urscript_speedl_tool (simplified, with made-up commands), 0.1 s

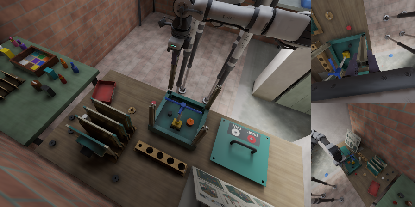R 100 449 522, 0 100 0, 44 0 90, 22. Base. Camera 748, 3 84 54, 100 -3 0

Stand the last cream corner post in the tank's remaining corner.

speedl(in_tool([0.000, -0.004, 0.129, 0.00, 0.00, 0.00]), a=5)
rq_move(228)
set_base([0.000, 0.000, 0.00])
